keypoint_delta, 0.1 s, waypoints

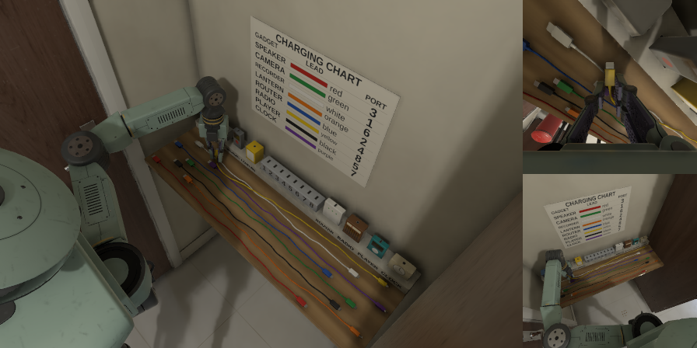R -139 918 807, -2 100 -4, 100 2 -5, 15. Base. Camera 960, 1 79 62, 100 -1 0

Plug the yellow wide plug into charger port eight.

R499499500503500506489500486 B500500500
